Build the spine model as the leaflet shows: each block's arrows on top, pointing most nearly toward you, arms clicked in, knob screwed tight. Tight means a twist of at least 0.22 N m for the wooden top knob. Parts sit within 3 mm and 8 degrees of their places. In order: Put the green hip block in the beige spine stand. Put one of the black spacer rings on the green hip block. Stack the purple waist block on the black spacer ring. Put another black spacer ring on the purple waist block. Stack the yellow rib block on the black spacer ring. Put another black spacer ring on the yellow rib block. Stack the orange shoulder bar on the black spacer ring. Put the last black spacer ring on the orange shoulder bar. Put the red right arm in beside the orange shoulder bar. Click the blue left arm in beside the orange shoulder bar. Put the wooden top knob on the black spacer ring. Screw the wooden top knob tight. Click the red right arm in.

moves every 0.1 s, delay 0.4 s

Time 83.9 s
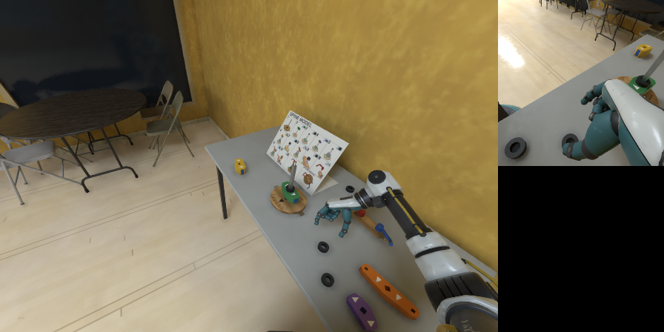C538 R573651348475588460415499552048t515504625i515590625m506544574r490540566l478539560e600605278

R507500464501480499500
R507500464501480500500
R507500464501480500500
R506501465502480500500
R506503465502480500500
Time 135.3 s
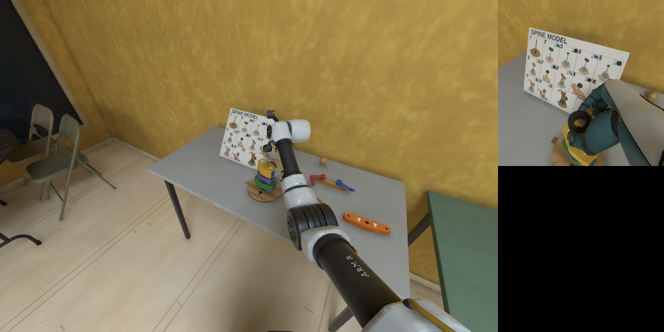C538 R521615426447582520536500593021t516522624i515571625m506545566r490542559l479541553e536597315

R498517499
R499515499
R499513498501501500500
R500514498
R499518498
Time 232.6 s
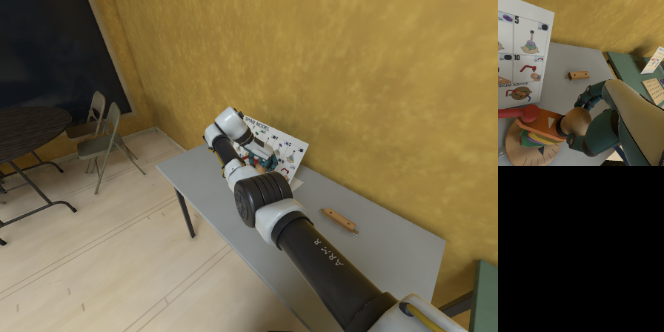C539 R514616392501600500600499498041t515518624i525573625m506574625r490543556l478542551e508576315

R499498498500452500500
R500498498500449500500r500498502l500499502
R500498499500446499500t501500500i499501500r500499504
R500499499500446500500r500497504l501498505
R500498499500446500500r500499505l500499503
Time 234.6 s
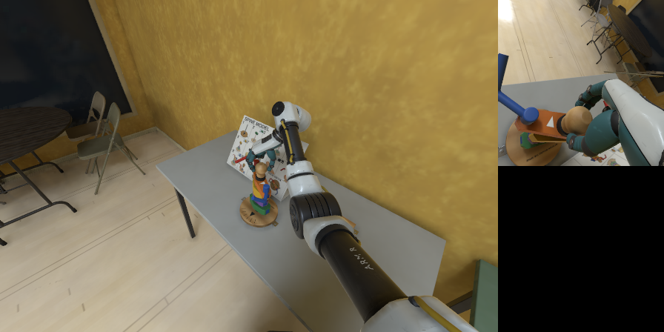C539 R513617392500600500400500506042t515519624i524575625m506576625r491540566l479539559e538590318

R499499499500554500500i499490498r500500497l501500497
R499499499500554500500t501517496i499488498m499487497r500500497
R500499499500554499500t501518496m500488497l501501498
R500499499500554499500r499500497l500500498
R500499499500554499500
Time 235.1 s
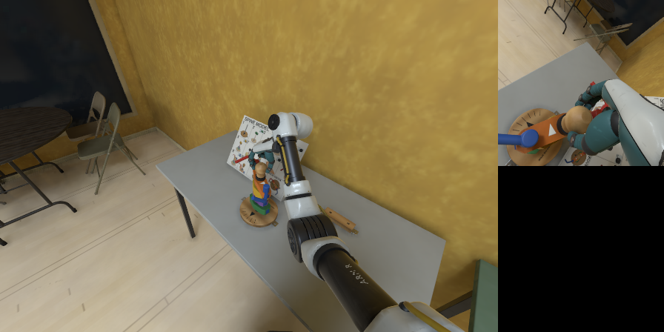C538 R513616392500600500420500559039t515522624i524575625m506576625r491540564l479539557e536604310

R501499498500554499500r500501497l500500498
R501499498500553498500
R501499498500553498500
R501499498500554499500t499519495i498490498r499501498l500501499
R501498499500552499500
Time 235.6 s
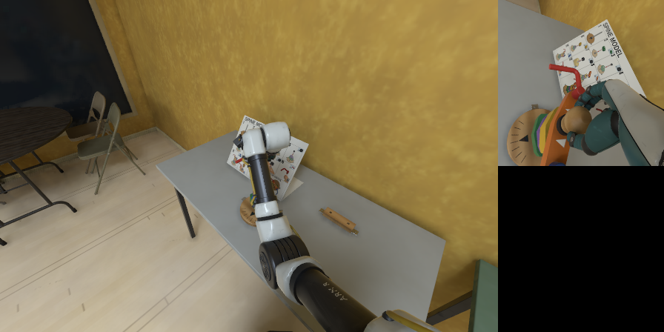C538 R513616392499600499502501600038t516521624i524574625m506574625r490540560l479540554e519610301

R501498498500548499500
R501498498500544499500m500490497r500502499l500501499
R501498498500537500500
R501498498500529500500
R501498498499525500500
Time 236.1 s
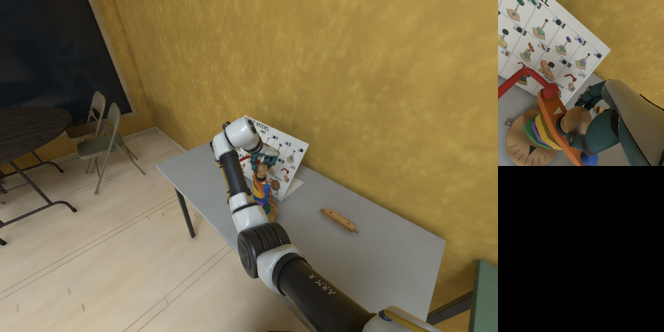C538 R513616392500600500581500559038t516521624i524574625m506574625r490541557l479541552e509599305

R501498497499519500500
R502498497500511500500
hold
hold
hold
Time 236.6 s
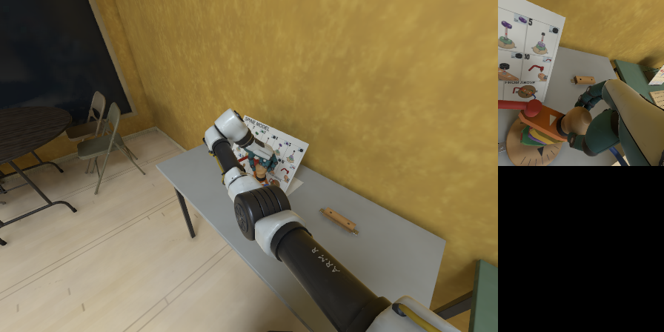C538 R513616392501600500600499502038t514520624i524573625m507574625r490543556l478542551e508578314

R501499497499499501500t501511498i500495499m500495498
R501499497499497501500t500501500i500499500m500499500
R501499497499490500500t500498500i500502500m500502500
R500499497500482500500t499497500i500504500m500504500
R500499497500477500500t499498500i500504500m500505500
R500498498500470500500m500503500
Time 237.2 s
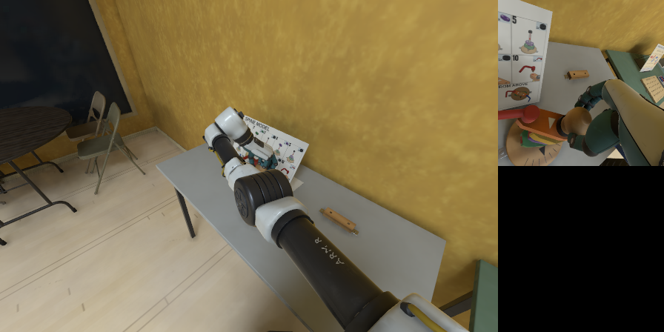C539 R513616392501600500600500493039t514520624i524573625m507573625r490543556l478542551e508573315

R499498499500463500500
R499499498500457500500
R499499498500452500500r500498502l500499502
R500499498500448499500i500501500r500499504l500499503
R500498499501447499500r500497505l501498506
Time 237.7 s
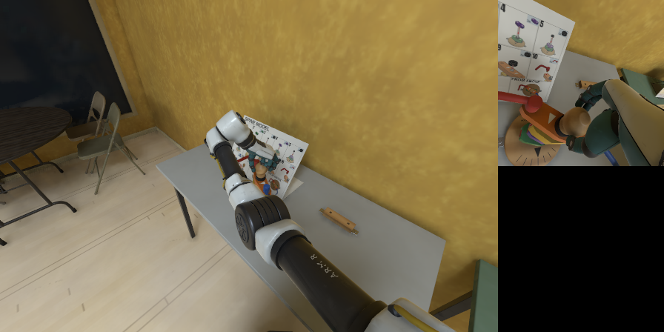C538 R514616392500600500597500525047t515515624i524577625m507578625r490543556l478542551e508589310

R500498499500446500500r500499506l500499504
R499498499500446500500t501500500r500500504l500500503
R499498499500446500500r500501503l500500502
R499498499500446500500r500500502
R500498499500446501500r500500502
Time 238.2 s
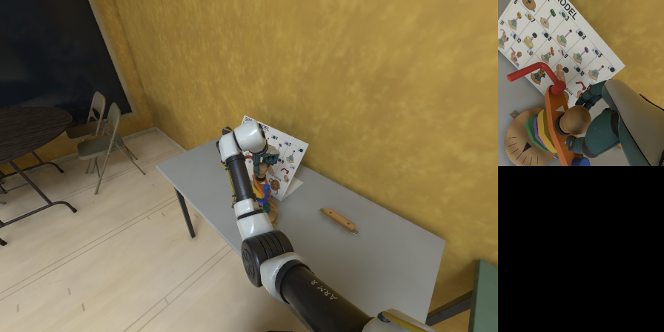C538 R514617392500600500546500589048t514515624i524578625m507578625r490541560l478540554e512606301

R499498498499446501500l501500501
R499498498499446501500r500500501
R499498499499445501500
R500498499499448501500l500499501
R500497499500455501500
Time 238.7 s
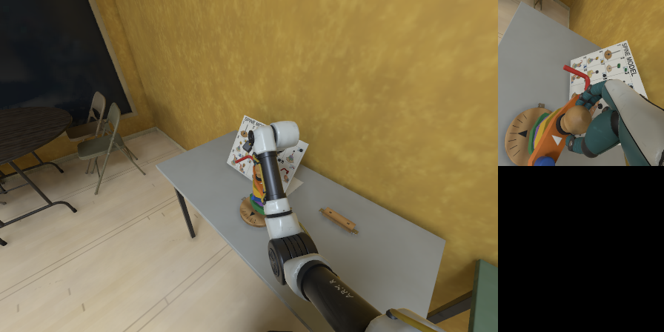C538 R513617392501600500456500590048t515515624i524578625m507578625r490541565l478540558e528610304

R500497498500466501500t500505500i500495500m500495500
R500497497500482500500
R499498497500500500500t500505500i500495500m500495500
R500498498500518500500t500504500i500501500m500501500
R501499498500534500500t500505499i499498500m500497499
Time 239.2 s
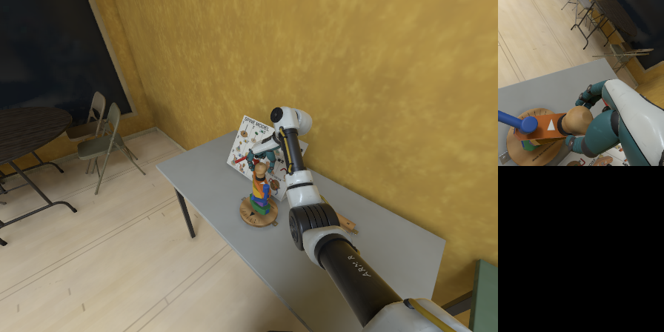C538 R513617392501600500402501521048t515515624i524578625m507578625r490541566l479539560e538595316

R500499498500545500500t501512498i499494499m499493498r500500497l501501498
R499499499500551500500t502518496i498488498m499487497
R499498499500553500500r500500497l501500497
R500498499500554500500t502518496i499488498m500487497r500500497l500500498
R500498499500554499500r500500497l500500498
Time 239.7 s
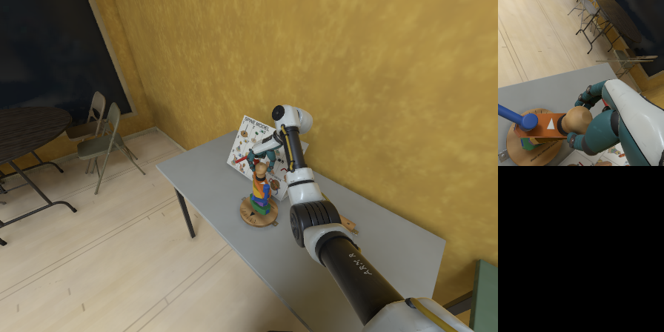C538 R513617392500600500404500529041t515520624i524576626m507577626r490541566l479539560e538597314

R500498499500554499500m500489497r500500497l500500498
R500499498500554499500r500500497l500501498
R501499498500554499500
R501498498500554499500t500519496r500501497l500501498
R501498498500554499500
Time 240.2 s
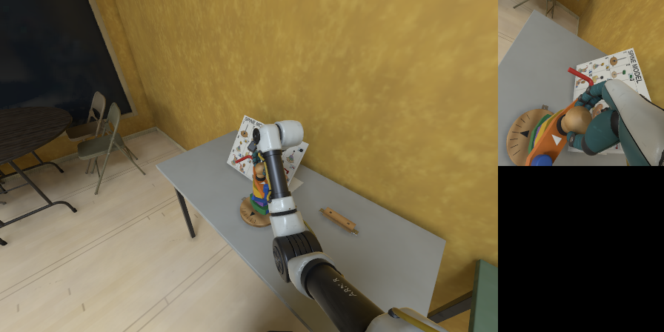C538 R513617392499600500464500593038t516521624i524574625m506574626r490540561l479540556e526610304

R501498498500554499500
R501498498500552499500t499519495r499501499l500501498
R501498498500547499500
R501498498499544499500
R501498498499537499500
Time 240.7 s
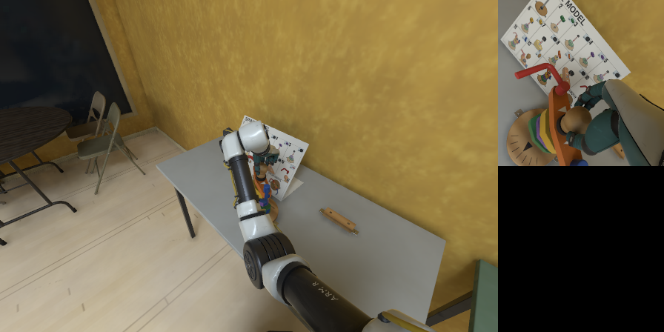C538 R513617392499600500554501584038t517521624i525574625m506574626r490541557l478541553e511605301

R501498498500530500500
R501498498500525500500
R501498497499519500500
R501498497499511500500
hold
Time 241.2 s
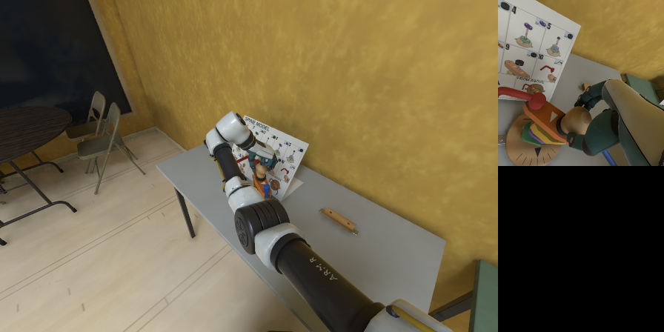C539 R513617392500600500598500520038t515520624i525573625m506574626r490542556l478542551e508587311

R501498496
hold
hold
Rt501517497i498493499m500493498r500501499
R501499497500497501500t501506499i499497499m500497499r500501500
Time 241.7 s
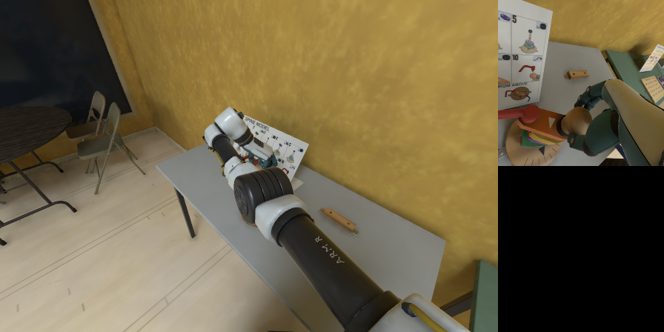C539 R513617392501600500600499493038t514520624i524572625m506573626r490542556l478542551e508571316

R501499497500490501500t500499500i500501500m500501500r500499500
R501499497499482500500t500497500i501503500m500503500r500499500
R500499498499477500500t499496500i500505500m500505500
R499499498500470500500i500504500
R499499498500463500500
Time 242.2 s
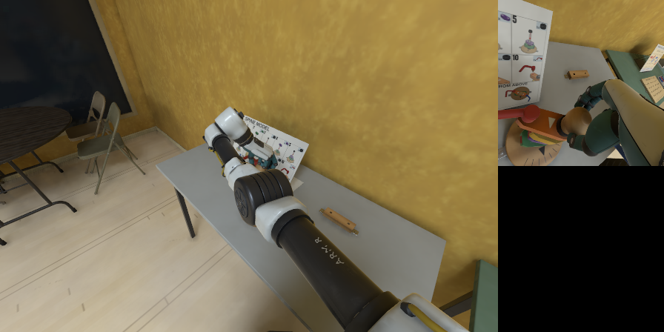C539 R513617392500600500600500494039t515519624i524573625m506573626r490543556l478542551e508573315

R499499498500457500500t499500500i500501500r500500503l500499501
R499498499500452500500t500501500r500499503l501498505
R499498499500448500500r500499507l500499504
R500498498501446499500l500499503
R500498498501446500500r500499503l501498503
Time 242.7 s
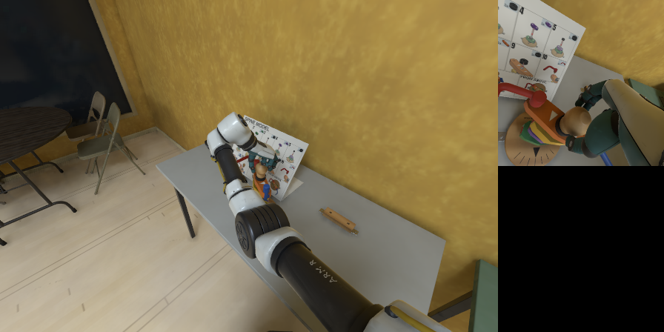C538 R513617392500600500592501538049t515514624i524578625m506578626r490542556l478542551e508593308

R499498498500447500500r500500502l501499503
R499498499500447500500i499500500r500500502l501499502
R499499498500446500500r500500502l500500502
R499499498500446500500
R499497498500445501500r500500501
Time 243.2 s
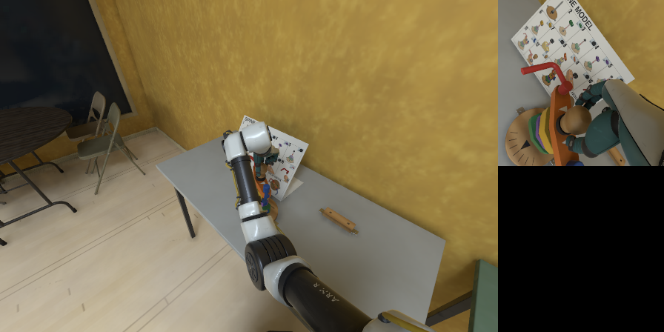C538 R513617392500600500528500596048t515515624i524578625m506579626r490540563l478539556e514608300

R500498498499446501500
R500498498499446501500
R500498498499449501500
R500497498499455501500
R500497498499465501500t500505500i500495500m500494500
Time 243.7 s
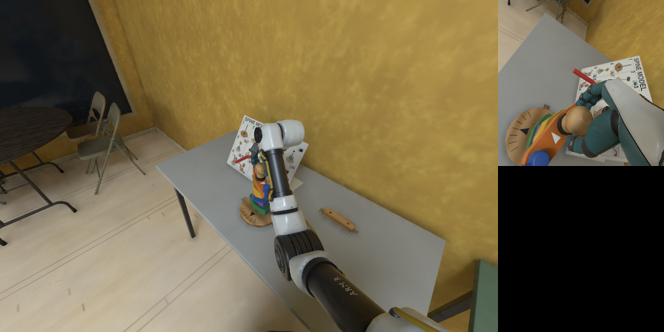C538 R513617392501600500439500579048t515515624i523578625m506579626r490540566l478538559e531608306

R500497498500481500500
R500498498500500500500t500505500i500495500m500494500
R500498498500519500500t500501500i501500500m500500499
R500499498500534500500t501509498i500496499m500495498r500500499
R500499498500545499500t502520495i499491498m499488496r500500497l501501498
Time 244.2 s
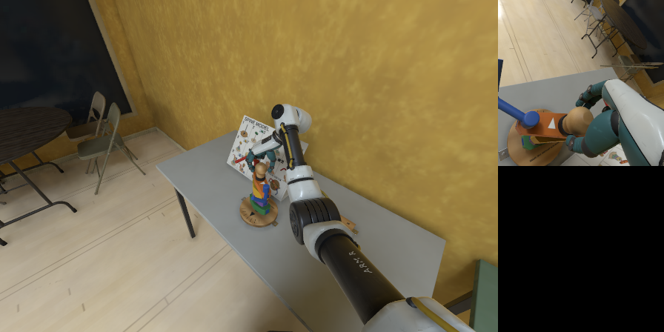C538 R513617391500600500400500510046t515516624i523577625m506577626r490540566l478538559e538592317

R499499499500551500500t503529492i498485497m499483495
R499498500500554500500t502527492m499483495r500500497l501501497
R499498500500554500500t502527492i498484497m500482495r500500497
R500498500500554499500t501525493i498486497m500483495r500500497l500500498
R500499500500554499500t501519496i498490498m500487497r500500497l500500498
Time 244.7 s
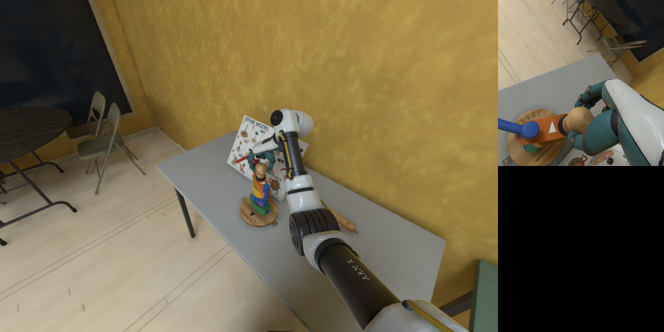C538 R513617391500600500410500544039t515522624i524574625m506576625r490540565l479539559e537601312

R501499500500554498500l500500498
R501499499500554498500t501521494m499487496r500501497l500501498
R502499499500554498500t502524493i498488497m499485495l500501498
R502499499500555499500t502527492i498486497m499484495r500501498l500501498
R503499499500555499500t503528492m499483495r500501498
